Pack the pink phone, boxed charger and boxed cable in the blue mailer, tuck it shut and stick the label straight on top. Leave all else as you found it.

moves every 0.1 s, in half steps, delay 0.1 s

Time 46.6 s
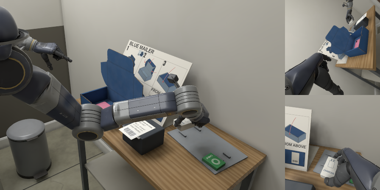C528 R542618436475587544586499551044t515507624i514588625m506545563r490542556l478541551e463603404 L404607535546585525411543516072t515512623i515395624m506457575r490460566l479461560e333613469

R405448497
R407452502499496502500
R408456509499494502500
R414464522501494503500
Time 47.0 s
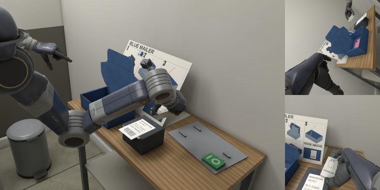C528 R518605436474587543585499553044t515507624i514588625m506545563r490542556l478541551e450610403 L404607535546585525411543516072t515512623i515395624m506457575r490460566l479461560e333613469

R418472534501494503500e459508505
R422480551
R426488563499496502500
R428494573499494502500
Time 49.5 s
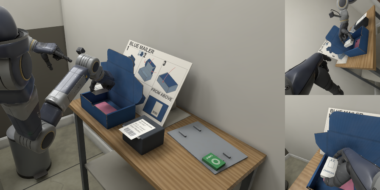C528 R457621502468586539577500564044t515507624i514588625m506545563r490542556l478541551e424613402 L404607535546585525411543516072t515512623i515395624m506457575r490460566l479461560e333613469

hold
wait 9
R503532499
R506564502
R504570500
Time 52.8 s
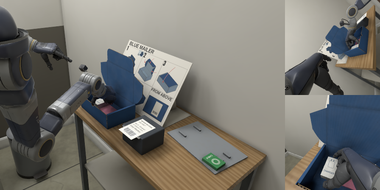C528 R458639503468586539577500564057t515497624i515596625m506543572r490541562l478540556e425616396 L404607535546585525411543516072t515512623i515395624m506457575r490460566l479461560e333613469

R504430491m500500502r500500502
R517432472495500496500m500500501r500500502l500500502
R530448452490500492500r500500502
R542466431487502490500e503502497
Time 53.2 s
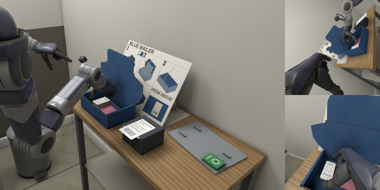C528 R461626499470588537577500564057t515497624i515596625m506543574r490541564l478540558e425615398 L404607535546585525411543516072t515512623i515395624m506457575r490460566l479461560e333613469

R552480417484502487500l501500501e504504489
R556486412484500487500r500499501e510506485
R558488411484500487500e511504487
R558490411482500486500
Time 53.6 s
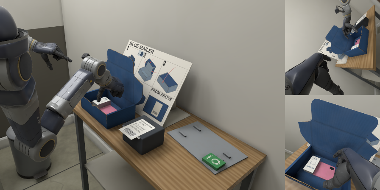C528 R471622483478593528578500563057t515497624i515596625m506544574r490541566l479540559e426616396 L404607535546585525411543516072t515512623i515395624m506457575r490460566l479461560e333613469

R560490414482500486500
R562494413482500486500
R562496413482500486500
R563496415482502486500
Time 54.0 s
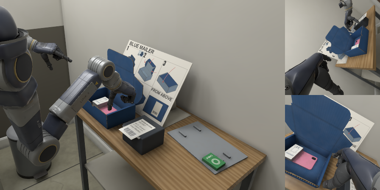C528 R485621464488598515578500563057t515497624i515596625m506544574r490540566l479540559e429617393 L404607535546585525411543516072t515512623i515395624m506457575r490460566l479461560e333613469

R564498418482502486500
R566500419484500487500
R566500419484500487500
R569500422482502486500
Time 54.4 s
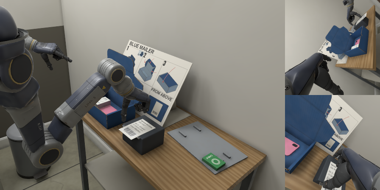C528 R500620445498600502578500562057t515497624i515596625m506544574r490540566l479540559e433617392 L404607535546585525411543516072t515512623i515395624m506457575r490460566l479461560e333613469

R573502430482502486500
R578506438482500486500
R582508449482500486500e528490522
R591510460484502485500e531486525
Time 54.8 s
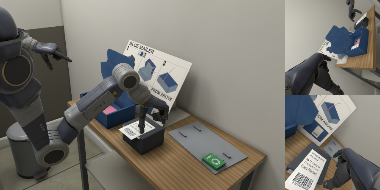C528 R520621427509599486579501562057t515497624i515596625m506544574r490540566l479540559e440615395 L404607535546585525411543516072t515512623i515395624m506457575r490460566l479461560e333613469

R596512469484502485500e538484524
R599514472482500485500e543482521
R600516475482500485500e544480519
R601516477482502485500
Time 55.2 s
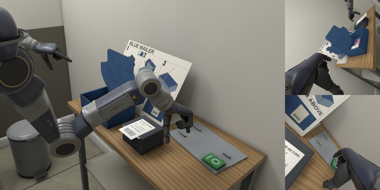C528 R539624421518595475579501561057t515497624i515596625m506544574r490540566l479540559e447612399 L404607535546585525411543516072t515512623i515395624m506457575r490460566l479461560e333613469

R599518479484502485500
R586526482486500486500
R570530485488500487500
R540520492
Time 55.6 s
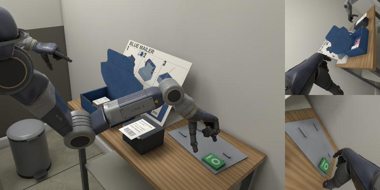C528 R561629416526589463580502561057t515497624i515596625m506544574r490540566l479540559e457607402 L404607535546585525411543516072t515512623i515395624m506457575r490460566l479461560e333613469

hold
hold
hold
hold
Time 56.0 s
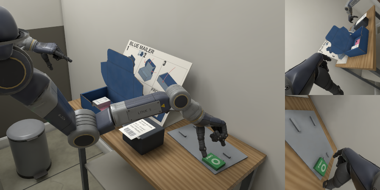C528 R566631415529587460580501560057t515497624i515596625m506544574r490540566l479540559e460606402 L404607535546585525411543516072t515512623i515395624m506457575r490460566l479461560e333613469

R500500500
hold
hold
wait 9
R499498497504504500500
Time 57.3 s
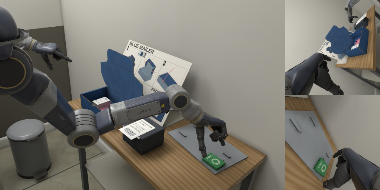C528 R566631415530587461580500560057t515497624i515596625m506544574r490540566l479540559e460606402 L404607535546585525411543516072t515512623i515395624m506457575r490460566l479461560e333613469

R499498497508510501500
R497498497511516500500e503502493
R497498497514520501500
R496498494519524501500e505504487
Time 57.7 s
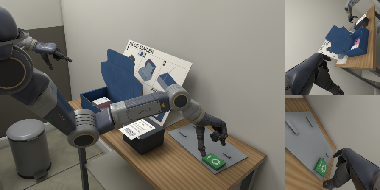C528 R566631415527589463584497554057t515497624i515596625m506544574r490540566l479540559e460606401 L404607535546585525411543516072t515512623i515395624m506457575r490460566l479461560e333613469

R497496497523530501500e507504483
R498498495525534501500e507504483
R498498495528536500500e506504485
R496498494530540499500e504504484
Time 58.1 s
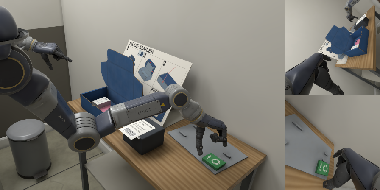C528 R565631415519595474594491533057t515497624i515596625m506544574r490540566l479540559e461607398 L404607535546585525411543516072t515512623i515395624m506457575r490460566l479461560e333613469

R498496495530542499500e507504483
R498496493531544497500e507504481
R499496491534546496500e505504481
R498496493534546496500e505504483
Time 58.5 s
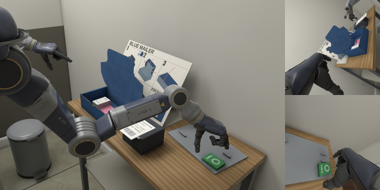C528 R565631414514599494599485494057t515497624i515596625m506544574r490540566l479540559e462609393 L404607535546585525411543516072t515512623i515395624m506457575r490460566l479461560e333613469

R498498493532546495500e505504483
R499498491533546493500e505504483
R501498492531544493500e505504483
R500498489529540492500e504502484
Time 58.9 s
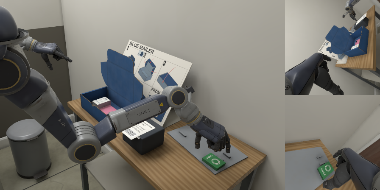C528 R565630414520597513589488457057t515497624i515596625m506544574r490540566l479540559e462610389 L404607535546585525411543516072t515512623i515395624m506457575r490460566l479461560e333613469

R500498489526538493500e501502486
R499498491524534492500e503502488
R500498489522530494500e503502488
R499498491519526495500e502500490
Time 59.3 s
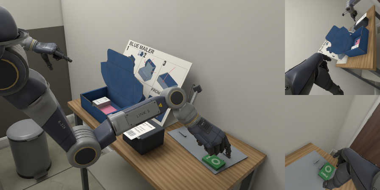C528 R566630412530592524575493434057t515497624i515596625m506544574r490540566l479540559e462611387 L404607535546585525411543516072t515512623i515395624m506457575r490460566l479461560e333613469

R498498493515522495500e501500492
R498498495510516495500
R498498495508510497500
hold
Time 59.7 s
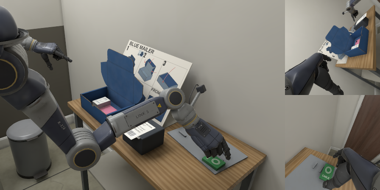C528 R566630411538588529562499422057t515497624i515596625m506544574r490540566l479540559e462611385 L404607535546585525411543516072t515512623i515395624m506457575r490460566l479461560e333613469

hold
R500500500500500500500
hold
hold
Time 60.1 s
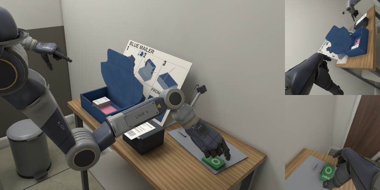C528 R566630411539587530561500421057t515497624i515596625m506544574r490540566l479540559e462611385 L404607535546585525411543516072t515512623i515395624m506457575r490460566l479461560e333613469

R499498497
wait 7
R502520501
R503542503
R503548503
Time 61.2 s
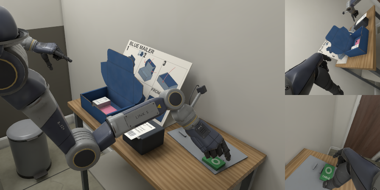C528 R566631411539587530561500421057t515497624i515596625m506544574r490540566l479540559e462611385 L404607535546585525411543516072t515512623i515395624m506457575r490460566l479461560e333613469

R505544504
R503536503
R501526503
R500514500
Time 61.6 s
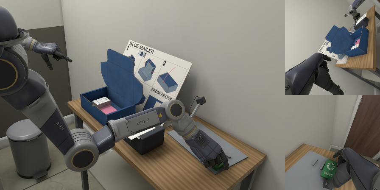C528 R567642412539587530561500421057t515497624i515596625m506544574r490540566l479540559e461612385 L404607535546585525411543516072t515512623i515395624m506457575r490460566l479461560e333613469

hold
hold
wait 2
Rt500505500i500496500
Rt500506500i500495500
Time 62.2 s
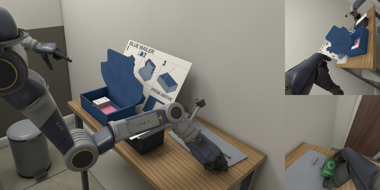C528 R568643412539587530561500421058t515497624i515596625m506544574r490540566l479540559e461612385 L404607535546585525411543516072t515512623i515395624m506457575r490460566l479461560e334613469

Rt500507500i500495500
Rt500507500i500495500
R501500498t499507500i499495500
Rt499507500i500495500
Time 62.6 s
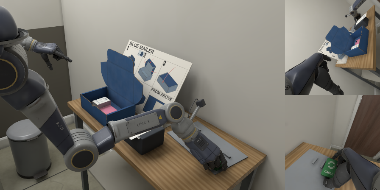C528 R568643413539587530561500421048t516503624i515589625m506544574r490540566l479540559e461612385 L404607535546585525411543516072t515512623i515395624m506457575r490460566l479461560e333613469

Rt499507500i500495500
Rt499507500i500495500
Ri500499500
Rt499506500
Rt499503500i500498500
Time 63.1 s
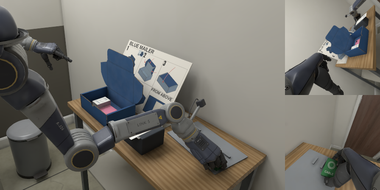C528 R568643413539587530561500421041t516508624i515585625m506544574r490540566l479540559e461612385 L404607535546585525411543516072t515512623i515395624m506457575r490460566l479461560e333613469

Rt499508500i500492500m500500499r500501499l500500499
Rt500513500i501486499m500500497r500500497l500500497
Rt500516499i501484499
Ri501484499m500500497r500500497
Rt499515499m500500497r500500497l501501498
Rm500500497r500500497l501501498
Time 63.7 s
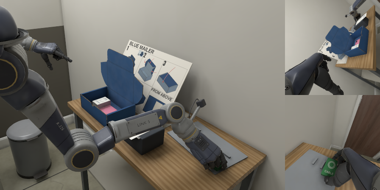C528 R568643412539587530561500421039t516510624i515584625m506544571r490540563l479540557e461612385 L404607535546585525411543516072t515512623i515395624m506457575r490460566l479461560e334613469

Rm500500497r500500497l500501498
hold
Ri501484499m500500497r500501497l500500498
hold
R498500499m500500497r500501498l500501498 Lt500498500i500504501
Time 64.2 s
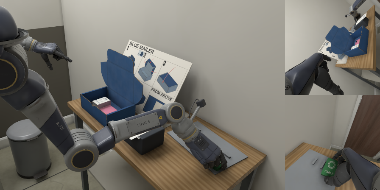C528 R568643412539587530561500421039t516510624i515584625m506544567r490540559l479541554e461612385 L404607535546585525411543516072t515512623i515395624m506457575r490460566l479461560e334613469

R491476501 L506494496501502498500t500490502i500516502
R481444503m500501498r499501499l500501498 L516486493501506498500t500487501i500517501e511502515
R460438508499488497500 L520482493500508500500t500485501i500513501e519502523
R435454511500474500500 L523484492502508501500t500489500i500511500e519500523
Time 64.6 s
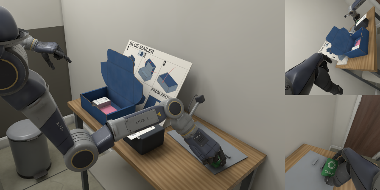C528 R566637413539587530561500421039t515510624i515584626m506544564r490541557l478542552e460612385 L406606534547585524412544518056t515504625i515409626m506457575r490460566l479461560e335613470

R418466513500466500500r500501499 L523482490502508501500t500489500i500512500e513496522
R409470514500466500500 L523482490501508498500t500488500i500510500
R404474514500466500500 L523482492501508498500t500489500i500512500
R405474518500464500500 L524482492500508500500t500490500i500505500
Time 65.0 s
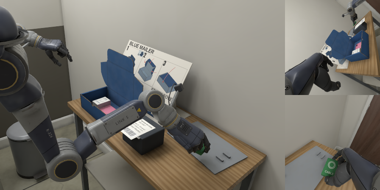C528 R549629416532587537577499436039t515510624i515584626m506545563r490542556l478542551e448617379 L411602533548585522413543524034t515489625i515422626m506457575r490460566l479461560e337612475

R408474522500464500500 L524482492500510500500t500491500i500506500
R410476527502464501500 L523482492501510498500t500497499i500508498m500500499
R415482535501464503500 L521484491501508498500t500501500i500502500m500499500
R420486546499466502500 L521484491500508500500t500498499i500503499
